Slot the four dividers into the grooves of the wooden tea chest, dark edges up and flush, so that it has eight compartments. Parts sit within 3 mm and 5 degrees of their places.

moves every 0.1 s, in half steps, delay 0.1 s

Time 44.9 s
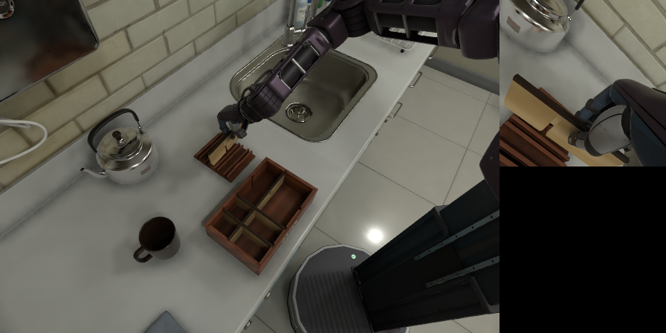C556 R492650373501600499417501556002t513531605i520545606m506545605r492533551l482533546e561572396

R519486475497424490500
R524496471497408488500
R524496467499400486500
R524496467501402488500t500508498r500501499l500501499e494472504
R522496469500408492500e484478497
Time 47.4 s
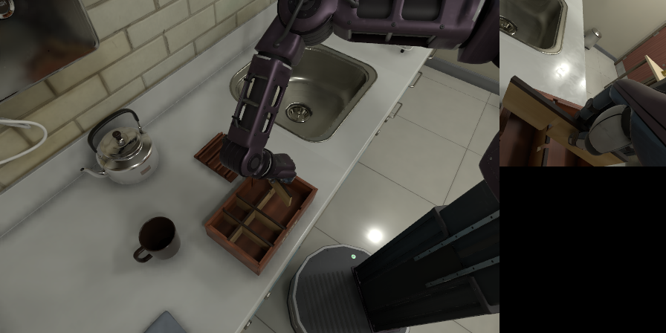C556 R522649335504600503580495560001t512531605i520544606m506545605r492535549l482535544e525559354

R513502487506460494500e490498459
R506504492
R504502496500496500500
R502500498t501509497i500497499m499497499
hold
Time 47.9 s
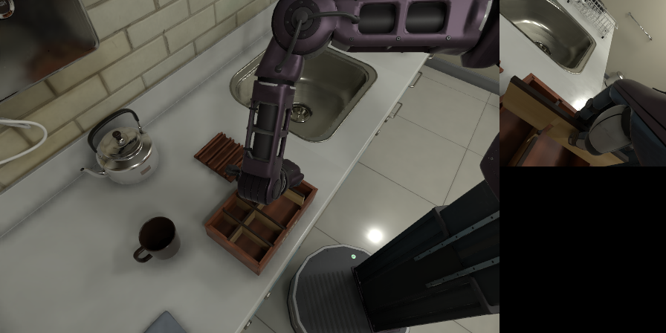C556 R524650333507600507563490577001t512531605i520544606m506545605r492535549l482535544e524559349

hold
R504500498498502504500
R504502498497502510500
R504504498495502512500
R506504498495502512500
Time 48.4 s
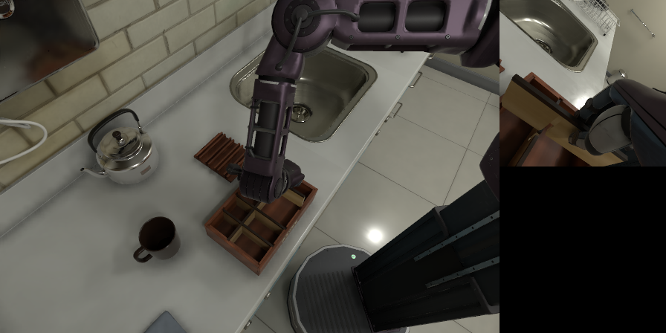C556 R524650333502600506564494577001t512532605i521545606m505546606r492535549l482535544e524558350

R504506498
R502510498
R502514498
R502512498
R502508498
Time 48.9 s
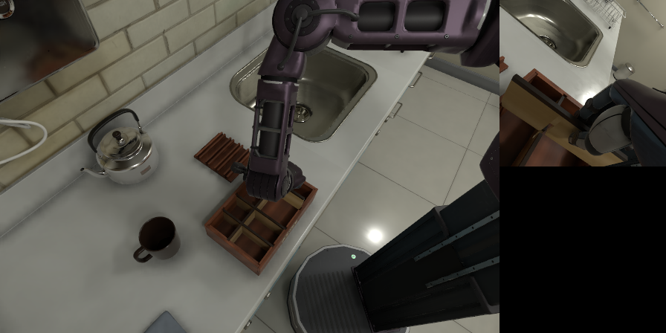C556 R525653333499600504565498576001t512532605i521545606m505546606r492535549l482535544e525560351

R502502498
hold
Ri499495498m500496498
hold
hold
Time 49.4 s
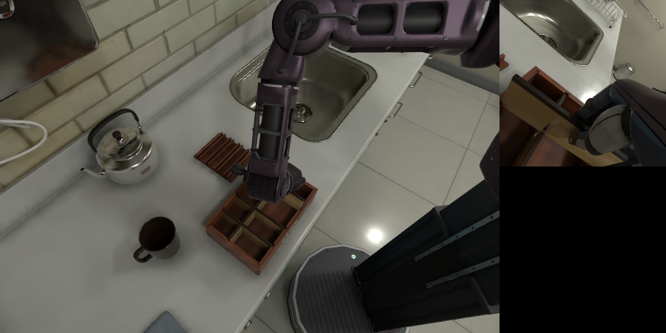C556 R525654333499600504565498576001t512532605i521545606m505546606r492535549l482535544e525560351

R500500498498500500500
R500502496
R502506496
R502510498
R502512498
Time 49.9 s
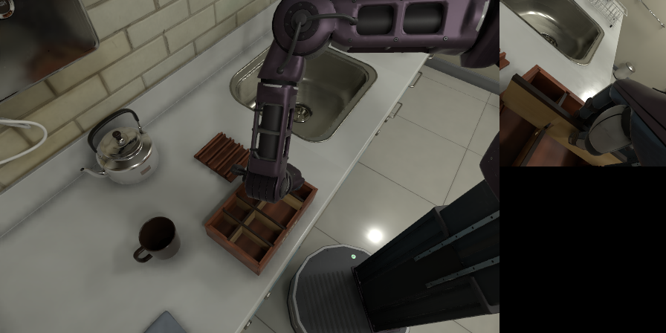C556 R524655332499600503565498576001t512532605i521545606m505546606r492535549l482535544e525561350

R502510498
R500510500
R500512500
R500512500t503508497
R500512500
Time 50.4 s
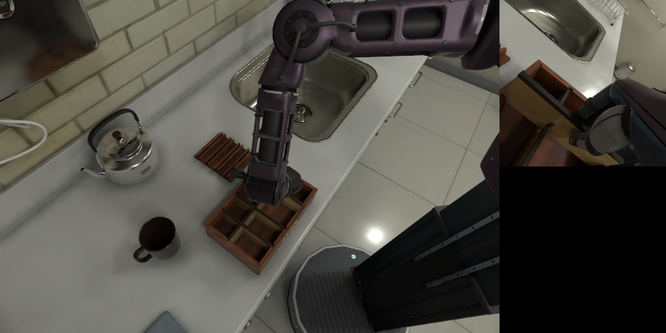C556 R525657332499600503565498576001t511532605i521544606m505546606r492535549l482535544e525563350

R500512500
R500514498
R500514498
R502514498
R502514498e499510488
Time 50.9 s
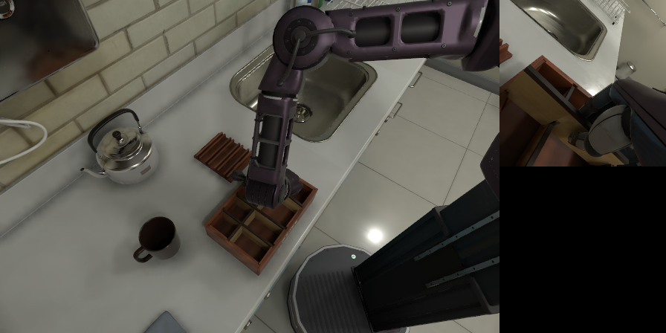C556 R524661333499600503565498576001t513531604i521544606m505545605r492535549l482535544e525566349

R502514498
R502512498
R502498498
hold
hold
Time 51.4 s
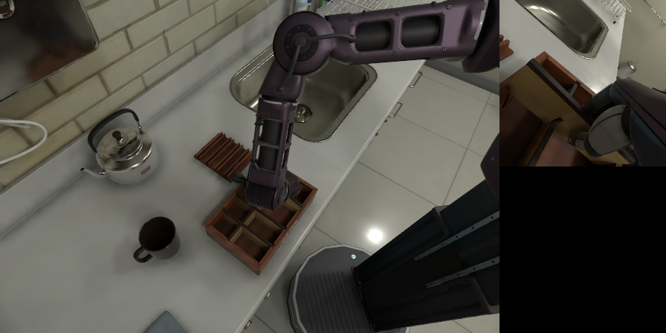C556 R524662333499600503565499576001t514531604i521544606m505545606r492535549l482535544e525566348

hold
hold
hold
R502494498t500510497i498495498m500495498
R502488498t500512496i498494498r499500499
Rr499501499l500500499
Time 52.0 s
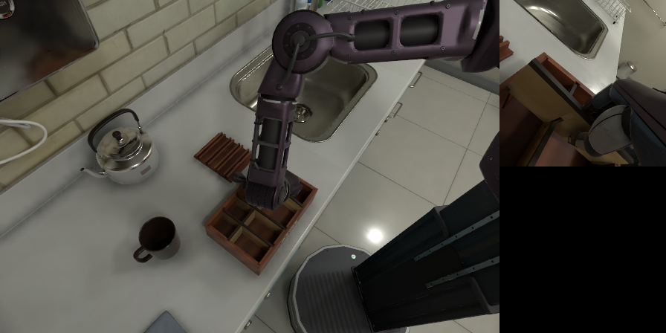C556 R524661333499600503565498576001t513531604i521545606m505545606r492535549l482535544e525566348

R502494498
Rm499494497r500501499
hold
hold
R500492498496500494500
R500482498493500490500t501510497m500495498
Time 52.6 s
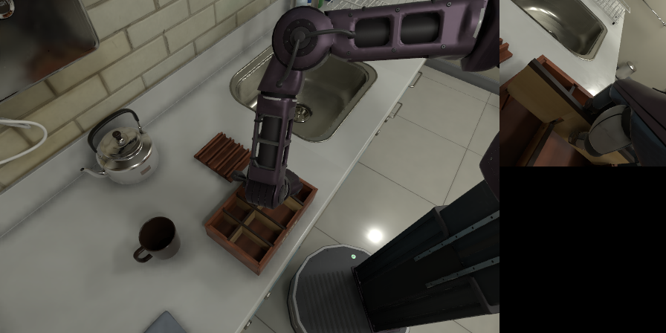C556 R524660333499600503565498576001t513532604i521545606m505545606r491536547l482535543e525565349

R500476498491500487500t500509497
R500476500491500487500
R500478500491500487500i498495498
R500480500491500487500t500509497m500496498r500499500
R502486500494500492500r500499501
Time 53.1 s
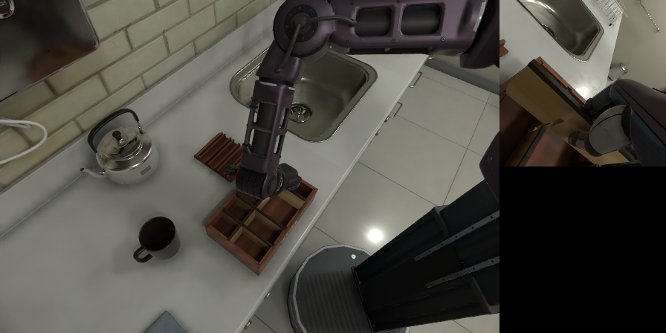C556 R524655332510599494564498576001t513531604i520544606m505545606r491536547l482535543e526562354

Rl500500501
hold
hold
R500504498502502496500
R500508500504504494500
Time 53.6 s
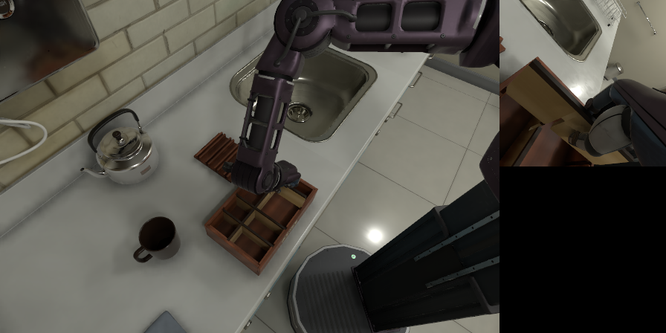C556 R524654333513599493564497576001t512532604i520544606m506546606r491535548l481535544e526562354

R502512500504502496500e502520494
R502512498e504520500
R504514498
R504512498
hold
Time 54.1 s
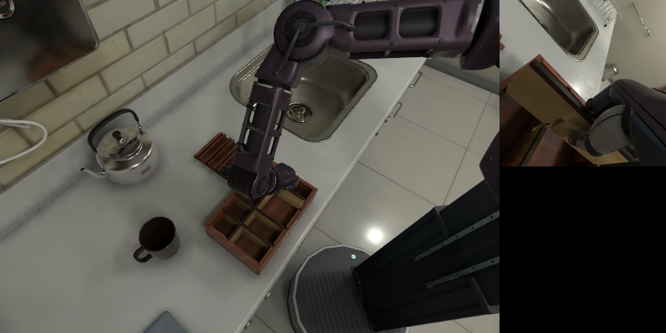C556 R524657333516599495565494576001t512532604i520544606m506546606r491535548l481535544e527567353

R502502498t501508498i499496499l501500500
hold
hold
hold
hold
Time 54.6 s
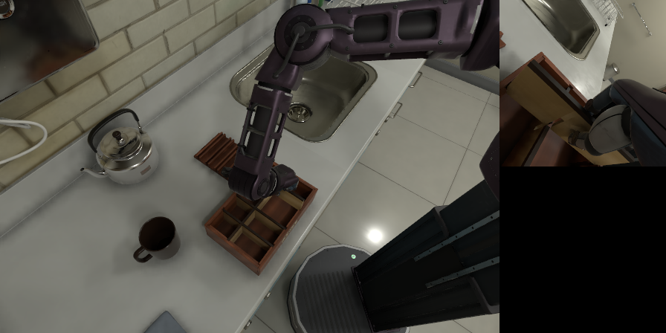C556 R524658333516599495565494576001t513531605i520545606m506546606r491535548l482535544e527567353

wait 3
R500498498502500502500
hold
R500502498502500502500
R500508498
R500510498
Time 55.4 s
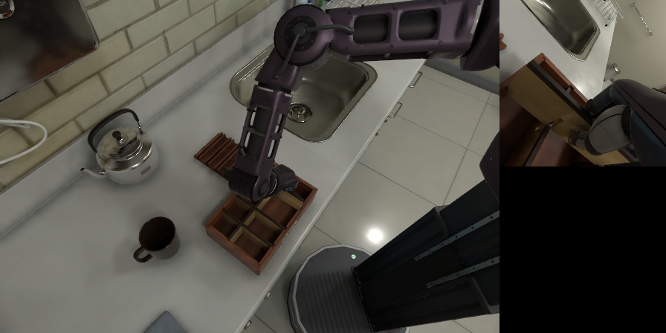C556 R524659333514599496565494575001t513531605i520545606m506546606r491535548l482535544e527567352

R502510498
R502510498
R502512498
R502512498e504516500
R502510496e504516500
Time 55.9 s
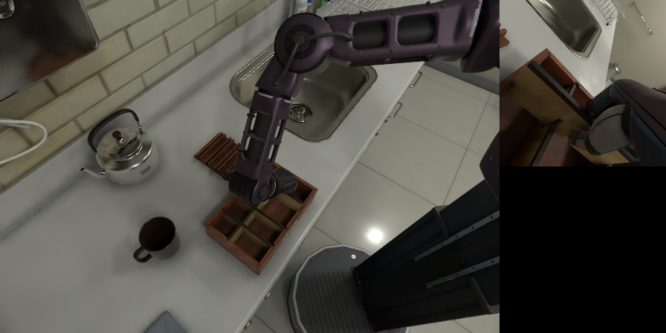C556 R524662333514599496565494575001t513532605i520545606m506546606r491535548l482535544e527570351

R502510498502500502500e504514500
R504510498e504512500
R504512498
hold
hold
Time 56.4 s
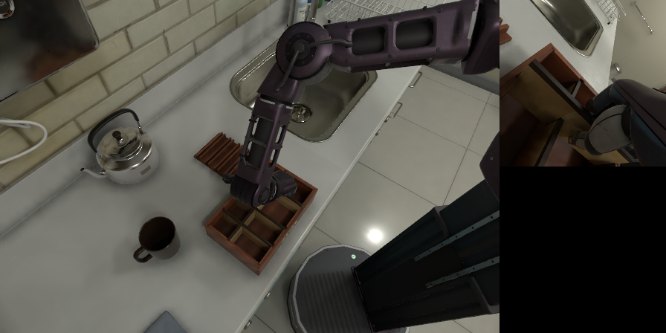C556 R524664333514599497565494575001t513532605i520545606m506546606r491535548l482535544e528573351

R502500498
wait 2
Rt500505498i500497499m500497498
Rt500501500i500499500m500499500
Rt500498500i500502500m500502500
Rt500496500i500504500m500504500
Rt500494499i499508499m500507499r500500501l500500501
Rt500492499i499510499m500508499r500498502l500498502
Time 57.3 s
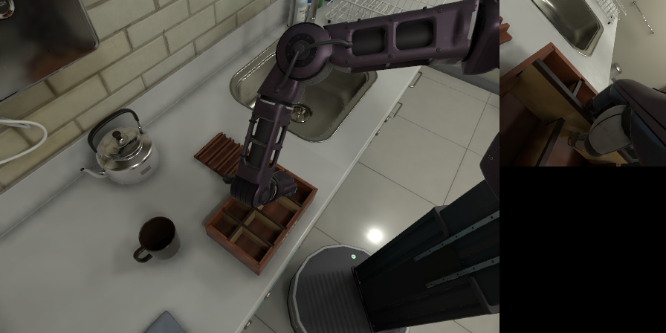C556 R524664333514599496565494575007t512529605i520547606m506549606r491535548l482535544e528573351

Rt500495500r500498503l500498503
Rt500498500i500503500r500498504l500500502
R502494498r500499504l500500501
R502478498l500500501
R496468502502498504500r500500503l500500501e493468510
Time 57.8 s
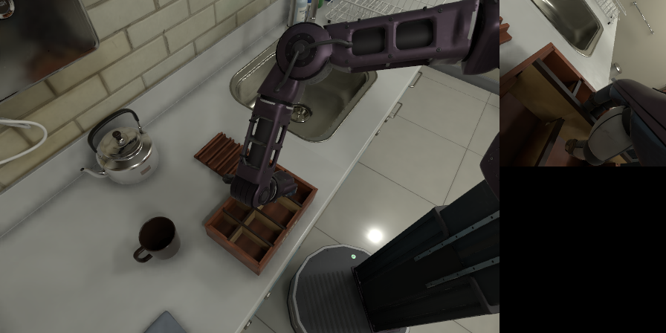C556 R524664333514599497565494575020t512523604i519555605m506556605r492533553l482533547e528572352

R477474517505496514500r500501501l501500501e493468510
R460488530509494522500r500501501l501500501e496476508
R452494538513494527500l500500501e498482506
R456496532511494525500l500500502e496486500
R475498519507496516500e500492504
